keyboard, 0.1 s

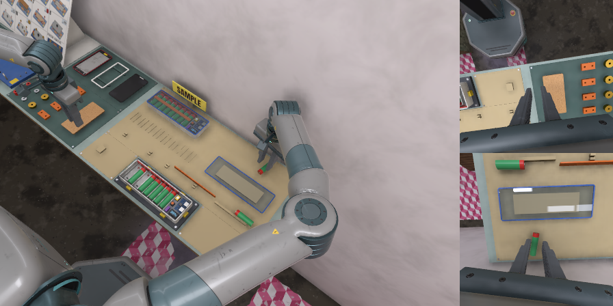R 204 902 537, -1 100 0, -68 -1 73, 28. L -424 858 639, 0 100 0, -80 0 60, 22. Base. Camera 949, 8 84 53, 100 -9 0

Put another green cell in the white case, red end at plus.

-
